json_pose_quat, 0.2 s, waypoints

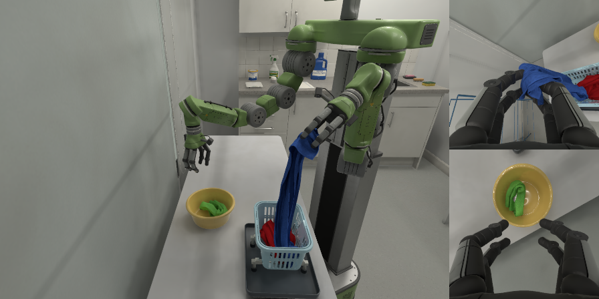R 620 -120 260, -3 7 -100, 84 54 2, 51, tips 18 -33 146, 18 34 146, -18 33 146, -18 -34 146. L 438 314 520, 85 9 -52, -37 -61 -70, 0, tips 14 6 148, 18 -4 147, -18 -4 147, -18 7 148. Base. Camera 904 804 821, -36 -82 -45, -91 41 -2
{"right": {"position": [0.620, -0.120, 0.260], "rotation": [0.030, -0.480, -0.876, -0.026], "gripper": 0.051, "thumb": [0.018, -0.033, 0.146], "index": [0.018, 0.034, 0.146], "middle": [-0.018, 0.033, 0.146], "ring": [-0.018, -0.034, 0.146]}, "left": {"position": [0.438, 0.314, 0.520], "rotation": [0.247, -0.793, 0.364, -0.421], "gripper": 0.000, "thumb": [0.014, 0.006, 0.148], "index": [0.018, -0.004, 0.147], "middle": [-0.018, -0.004, 0.147], "ring": [-0.018, 0.007, 0.148]}, "base": [0.000, 0.000, 0.000]}

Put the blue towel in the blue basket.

{"right": {"position": [0.617, -0.121, 0.262], "rotation": [0.064, -0.495, -0.866, -0.040]}, "left": {"position": [0.435, 0.311, 0.461], "rotation": [0.215, -0.839, 0.364, -0.343], "thumb": [0.019, -0.034, 0.117], "index": [0.018, 0.045, 0.100], "middle": [-0.018, 0.045, 0.101], "ring": [-0.018, -0.045, 0.099]}}
